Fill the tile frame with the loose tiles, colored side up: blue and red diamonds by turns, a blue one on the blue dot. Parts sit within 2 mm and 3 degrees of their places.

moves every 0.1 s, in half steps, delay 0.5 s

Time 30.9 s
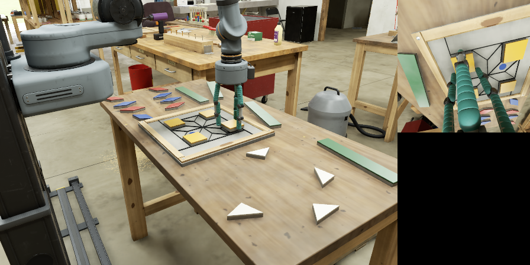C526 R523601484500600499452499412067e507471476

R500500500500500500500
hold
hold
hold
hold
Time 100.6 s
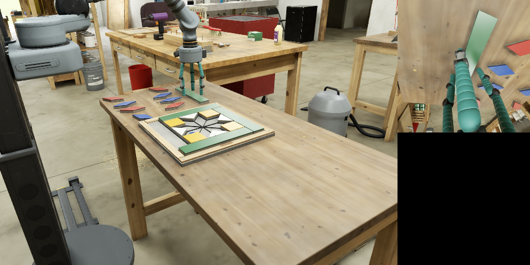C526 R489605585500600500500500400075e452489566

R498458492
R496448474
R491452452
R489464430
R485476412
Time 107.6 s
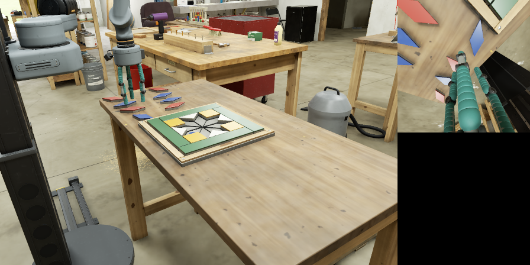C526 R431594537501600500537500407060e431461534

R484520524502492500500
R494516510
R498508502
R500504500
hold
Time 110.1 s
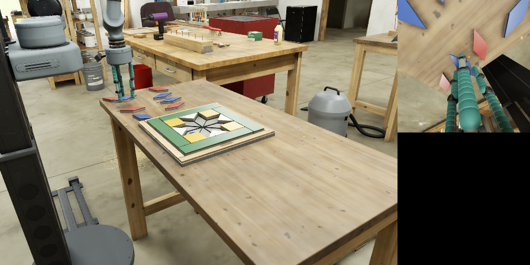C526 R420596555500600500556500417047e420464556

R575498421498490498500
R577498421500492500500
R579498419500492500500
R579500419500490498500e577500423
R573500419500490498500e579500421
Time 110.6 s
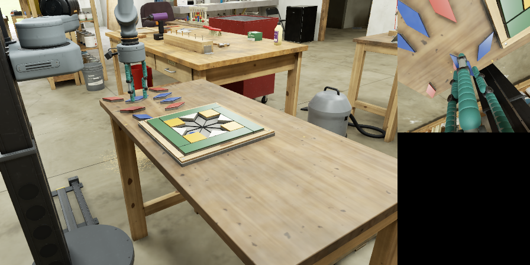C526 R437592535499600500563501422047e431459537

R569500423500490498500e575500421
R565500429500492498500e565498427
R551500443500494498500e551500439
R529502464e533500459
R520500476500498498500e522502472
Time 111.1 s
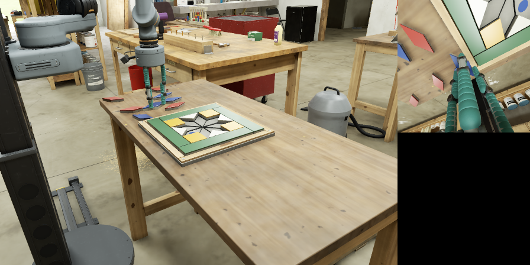C526 R458592514499600500569501428047e447460518

R518498482500496500500e522502476
R520500480e520500476
R522502478500498498500e518502474
R520502478500498498500e516504472
R518500478e512504472
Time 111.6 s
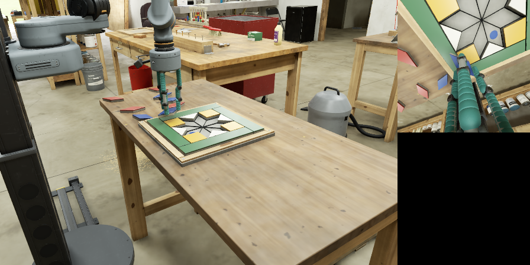C526 R472592499500600500573500432047e463460502

R522502474500496500500e509504466
R528502468500494500500e505506464
R533502463e503508464
R535502461502496500500
R539504457500494500500
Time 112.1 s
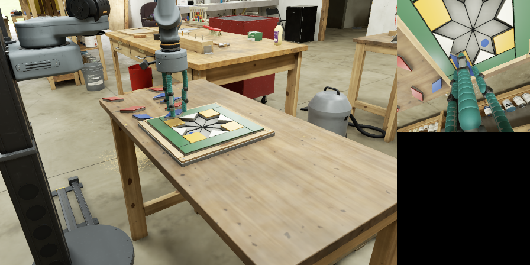C526 R477592494500600500575500434047e468460495

R541508457500492498500
R533510465500494498500
R520510476500496498500
R510510488
R502512498
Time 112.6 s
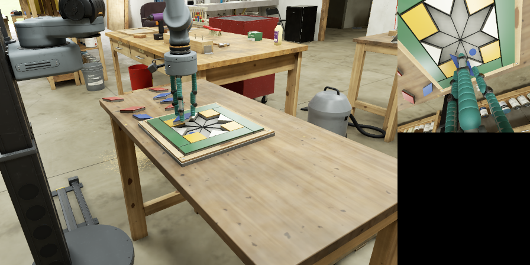C526 R486593484499600501578501437047e470462486

R502510502
R500506500
R500502500
hold
R500500500
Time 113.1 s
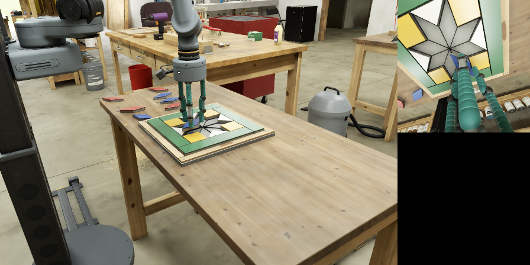C526 R492595478500600501580500440047e472466480

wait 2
R500502500
R500506500498498502500
R500508502
R500508502500500500500
R498510500
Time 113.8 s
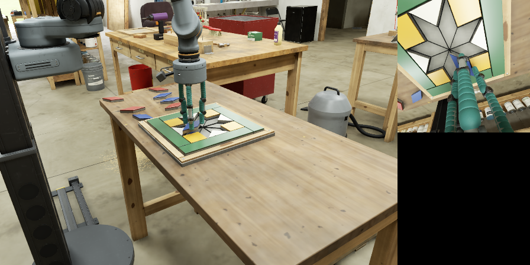C526 R492597478500600500580500440047e473467480

R498510498
R500510500
R500508500
R500506500
R500502500500500500510
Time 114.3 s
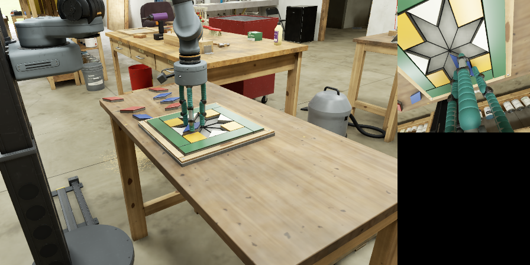C526 R492599478500600500580500441047e474468481

R500500500500500500507
hold
hold
hold
hold
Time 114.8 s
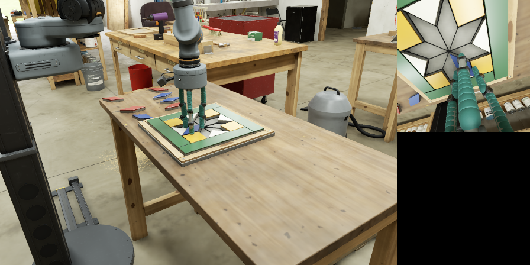C526 R492601478500600500580500441047e475470480

R498488502
R494478506
R482474518500496500500
R468478532500492500506
R453484551500490500500
R441488563500490500500
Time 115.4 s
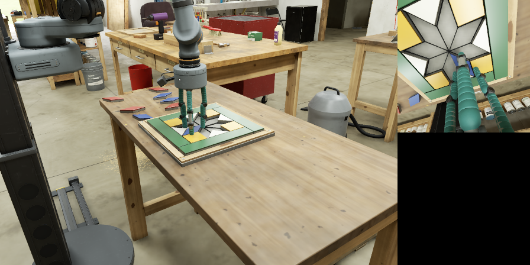C526 R492601478500600500580500441054e475470480

R435494571500490500500
R433498571500490502500
R449498553500492502500
R467500535500494502500
R474502526502496502500
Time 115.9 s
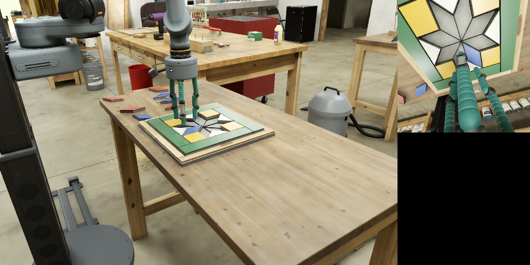C526 R484595486500600500584500445060e471464486

R476500524502496502500e490500526
R476500524500496500500
R468500528500496500500
R457500543502494500500
R445500559502490502500
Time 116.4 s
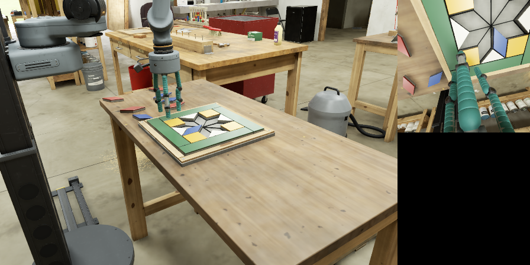C526 R470594501500600499588500452060e470461500

R435500567500488502500
R431500573500488500500
R429500575502488500500
R429500575502488502500
R431502573502486502500
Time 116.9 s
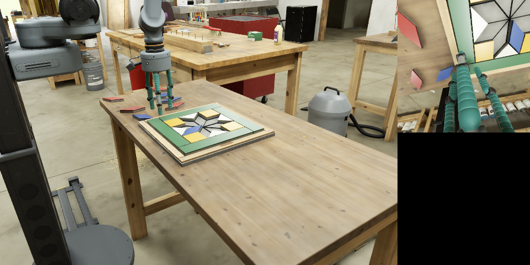C526 R461594510500600500590500456060e463461509

R433506573502486502500
R441510563500488502500
R451516553500490502500
R467520539502492502500
R478522524502494502500
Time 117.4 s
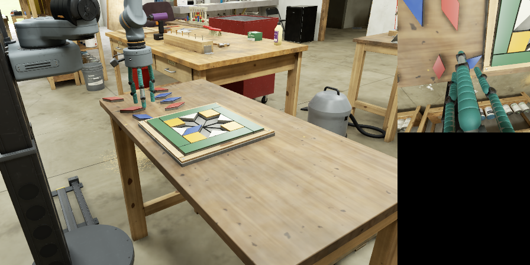C526 R442594529501600499594499465060e444461528

R490516510
R498510504
hold
hold
R500500500
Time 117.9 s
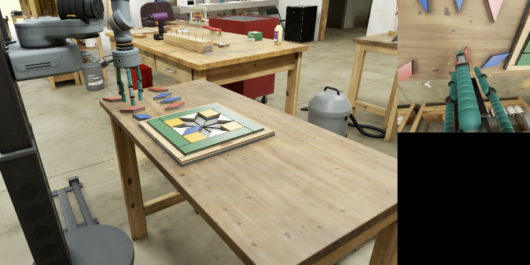C526 R429598542500600499597499474060e430465544

hold
R500500500500498500500
R500508498
R500518496500498500500
R500522496
R500518500500498500483
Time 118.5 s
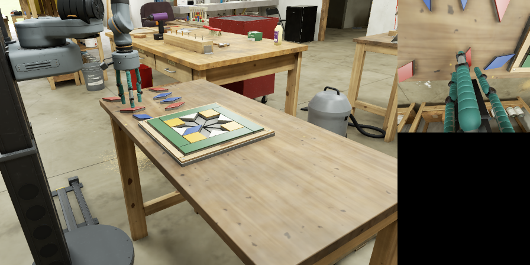C526 R428600543500600500597500474060e429467547

R500510500500500500500
R500504502
R500502500
hold
hold
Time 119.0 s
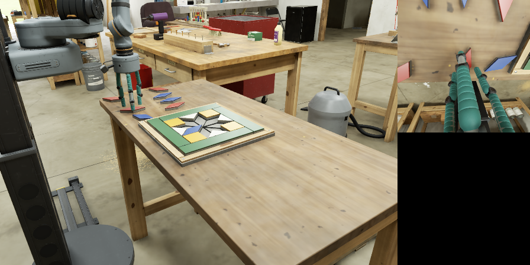C526 R428603542500600500597500476060e430471548

R502480498
R506458494
R518450482
R532456468500502500500
R549468453500504500500
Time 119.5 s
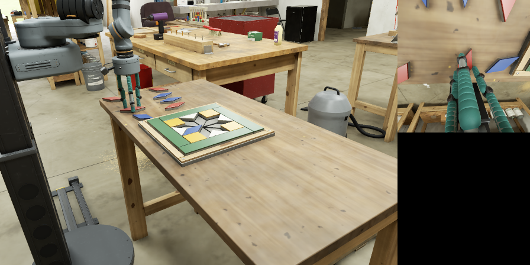C526 R428605543500600500597500476047e430472549

R563480441500506500500
R569488433
R573494429500504498500
R573498429498506498500
R573500431
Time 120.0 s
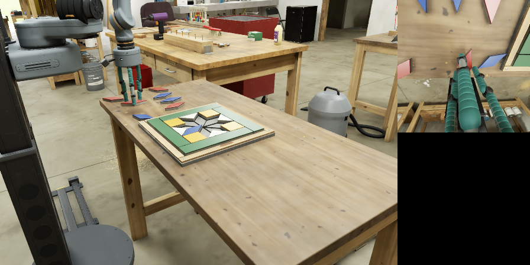C526 R432595539500600500597500476047e433462540

R573500431498504498500e480520370
R573500431500506498500e476522378
R575494423e498514396
R577496423502504498500
R575504433498504500500
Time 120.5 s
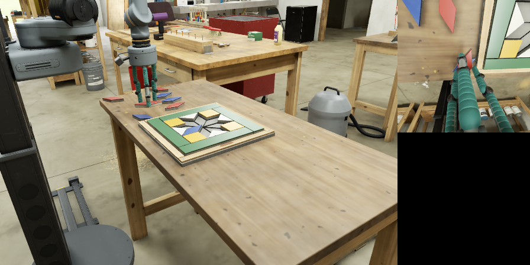C526 R450592521499600500596501471047e449459518

R571504437498504500500
R557506441498504498500
R545508451
R534510469498502498500
R524512482
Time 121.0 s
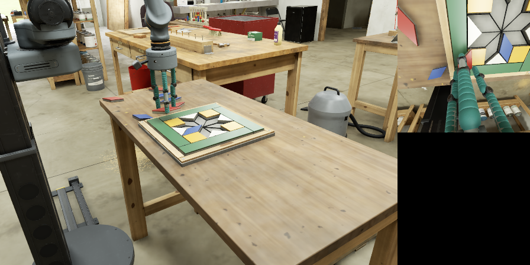C526 R470592503500600501594501467047e452463493

R510512492
R502510498
R500510500
R500508500
hold
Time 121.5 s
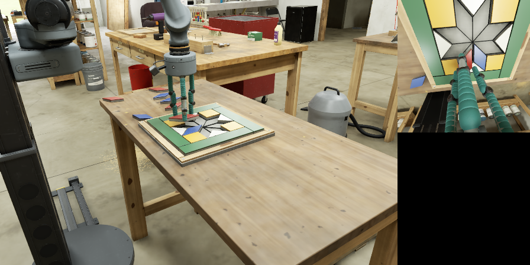C526 R485594489499600500593501464047e459467482

R500500500
hold
hold
hold
R500502500
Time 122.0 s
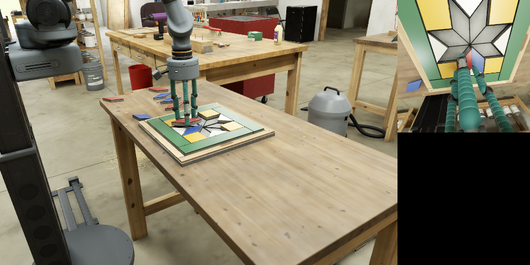C526 R486597488500600500593500464047e461470482

R498506500
R498508500
R500508500
R500508500
R500508500
R500510500
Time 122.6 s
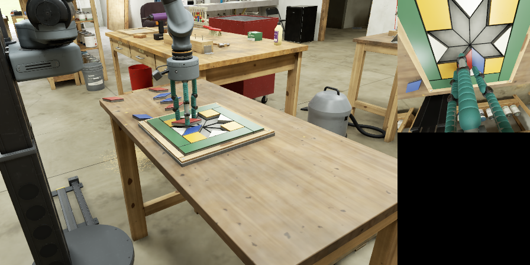C526 R486597488500600500593500464047e461470482

R500508500
R500504500
R500502500500500500510
R500502500500500500506
hold
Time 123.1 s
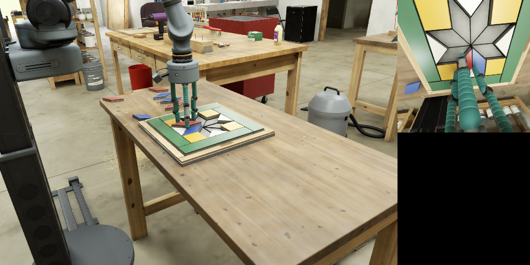C526 R486600488500600500593500464047e462472482

hold
hold
hold
R498488502
R492478504500502500500
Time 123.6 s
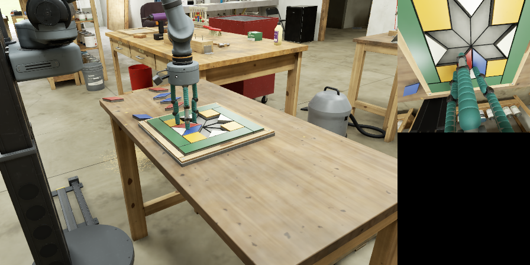C526 R486601488500600500593500464053e463473482

R480474514500510500500
R466476525500516500507
R451482539500520500500
R439490549500524500500
R431494555502526500500e467486543
R427496557502528502500e465488545
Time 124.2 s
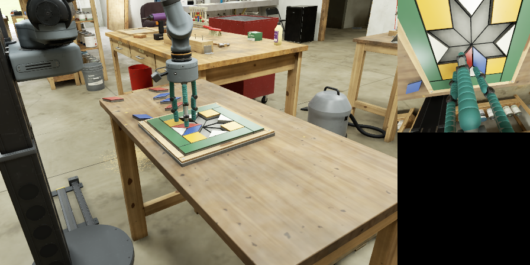C526 R485598489500600500593500462053e462471483

R425500557500528502500e463492553
R425502557500526502500e461496553
R427504557500526502500
R431504553500528500500
R441512547500526500500
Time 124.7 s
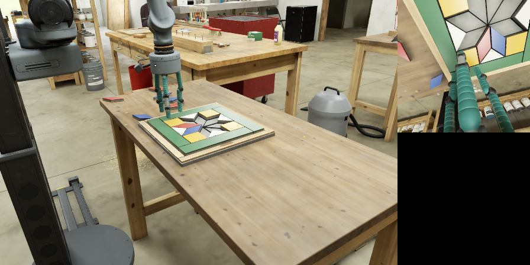C526 R469594501501600500583499444060e454464491

R455516539500524500500
R468520526500518502500
R480518516502512502500
R490512506
R500506504
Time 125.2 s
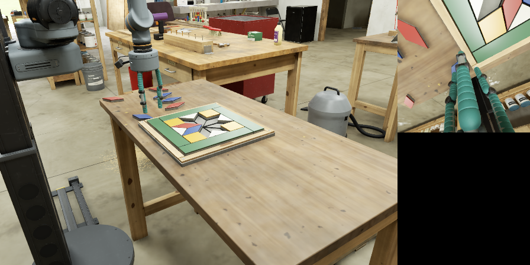C526 R450595515500600500566500425060e444463507

R504504504500500500500
hold
hold
hold
R500510498
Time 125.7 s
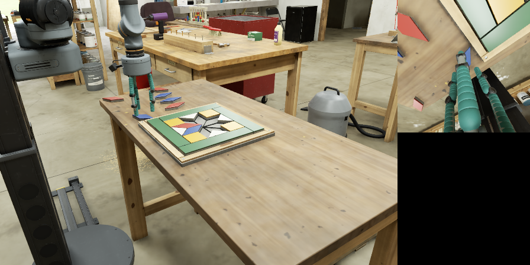C526 R443600520500600500557500418060e437468513

R500520498500502500500
R498520498
R498514500500500500483
R500508500
R502504500
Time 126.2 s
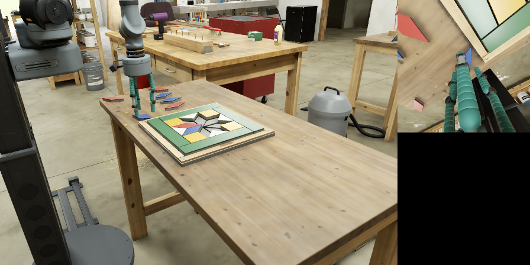C526 R443601520500600500557500418060e438468513

hold
R500502500
hold
hold
R502480498
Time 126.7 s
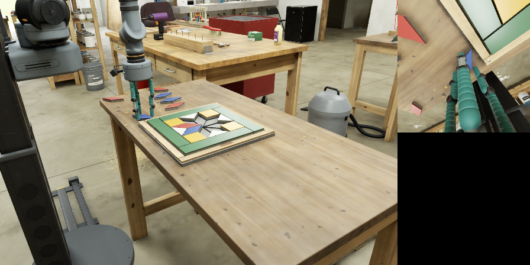C526 R443605520500600500556500417048e438472513

R508458496500502500500
R524450488500504500500e522450486
R544456477500506500500
R565468467500508500500
R583480459500510500500
R595490453498510500500e559496457
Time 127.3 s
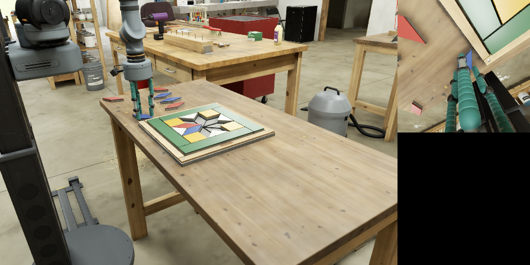C526 R443603520500600500557500418047e438471512

R599496450498510498500
R599500450498510498500
R591502453498510498500
R579506459498508498500
R565510467500508498500
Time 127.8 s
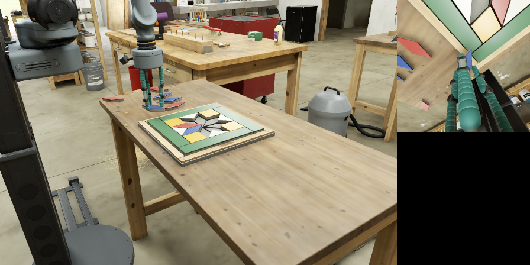C526 R457593514499600501551501414047e446462503

R548512479500506498500
R530510488500504498500
R514510494
R502512498
R500510500
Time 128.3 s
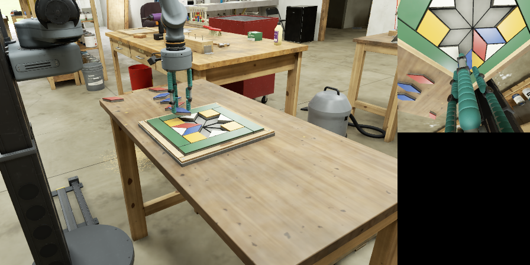C526 R482593501499600500543501410047e459465492

R500506500
R500504500
hold
hold
hold
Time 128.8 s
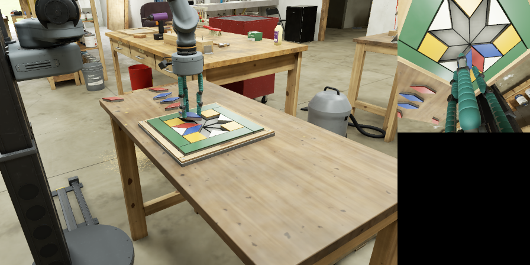C526 R489596498500600501540501409047e464469489

hold
R500504502
R500506502
R500508500
R500508500
R500510500
R500510500
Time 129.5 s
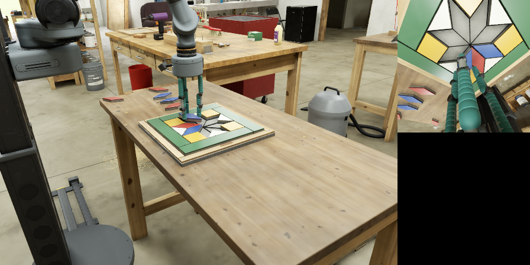C526 R489597498500600501540501409047e464470490

R500508500
R500506500
hold
R500502500498502500510
R500500500498500500506
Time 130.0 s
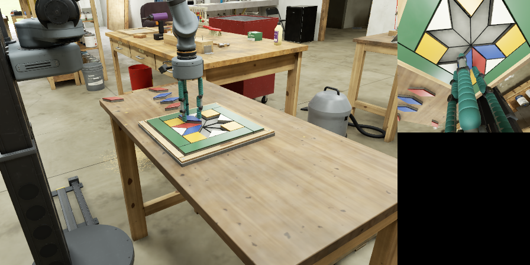C526 R489599498500600501540501409047e465472490

R500500500500500500500
hold
hold
hold
hold
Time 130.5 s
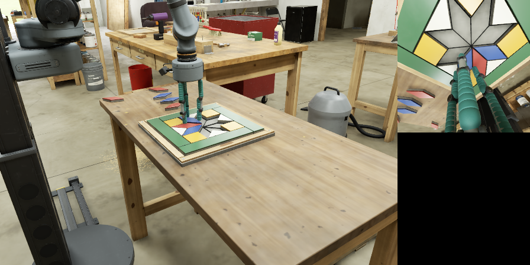C526 R489601498500600500540500408048e466473491

R498488502
R492478506
R478474518500496498500
R464478533500492500507
R447484549500490500500
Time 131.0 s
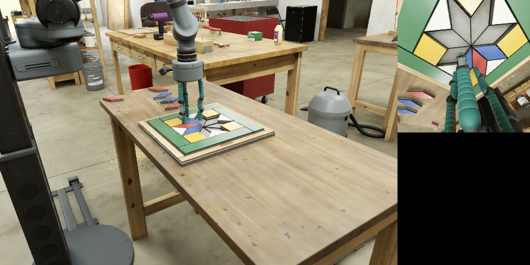C526 R489601498500600500540500408053e466473491

R433490563500490500500
R425494569500490500500e459486557
R421496571500488502500e459490561
R417500573500488502500e455490565
R419500575500488502500
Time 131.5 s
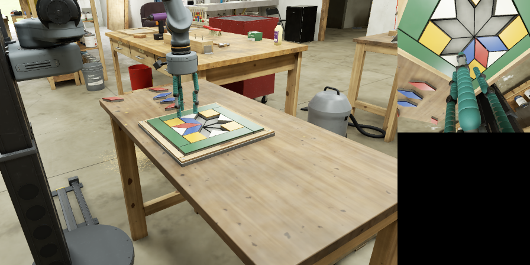C526 R483595503500600500543500410057e462468493

R419500573500490502500
R419500573500490502500
R419502573502488502500
R419502573502488502500e441500561
R419500573500490500500e435500557
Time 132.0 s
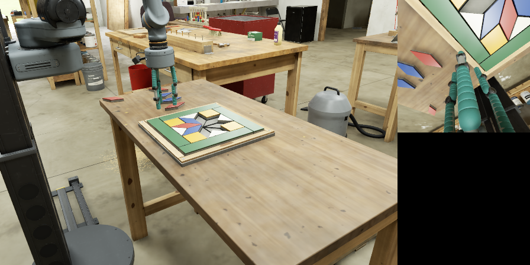C526 R462594522501600500553499415060e450464509

R419498573500490500500
R419500575500488502500
R419502573500488502500
R419502575502488502500
R419500573502490502500
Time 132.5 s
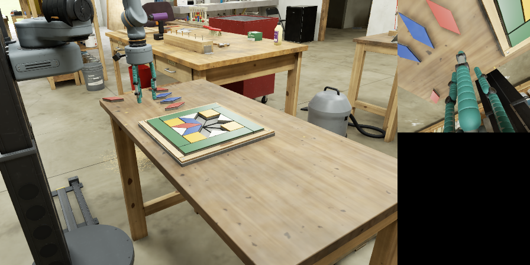C526 R440594541500600500561500421060e436463527

R421502571500490500500
R427506567500488500500
R437512559502488502500
R449518547502490502500
R464520531
